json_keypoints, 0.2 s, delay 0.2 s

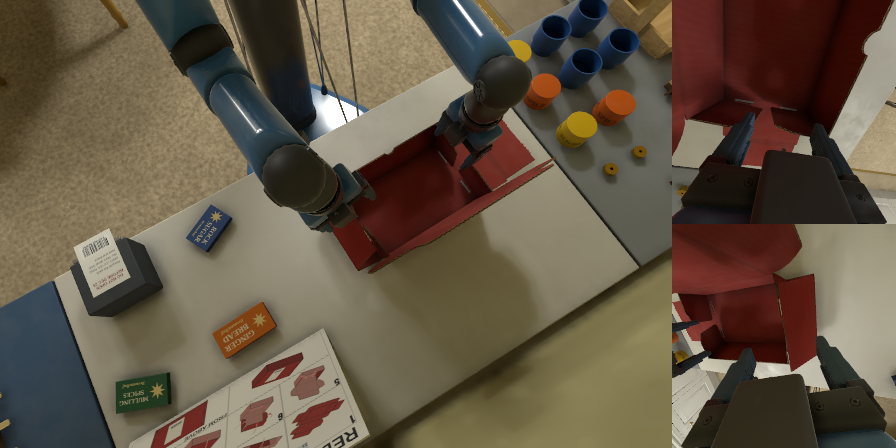R 491 -140 166, 5 30 -95, 3 -95 -30, 83. L 477 128 88, -6 0 -100, -100 -2 6, 77. Base. Camera 663 -248 804, -24 12 -96, 53 85 -3
{"right": {"points": [485.8, -176.3, 279.9, 489.9, -91.1, 181.2, 493.0, -188.8, 150.3]}, "left": {"points": [484.5, 128.0, 207.8, 428.7, 127.0, 91.0, 525.2, 129.3, 85.0]}, "base": [0.0, 0.0, 0.000]}

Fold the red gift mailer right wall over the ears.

{"right": {"points": [498.2, -222.8, 275.1, 497.0, -122.0, 188.6, 499.6, -226.0, 142.3]}, "left": {"points": [486.5, 130.0, 194.7, 430.0, 128.2, 78.1, 527.6, 130.3, 71.8]}, "base": [0.2, 0.1, 0.000]}
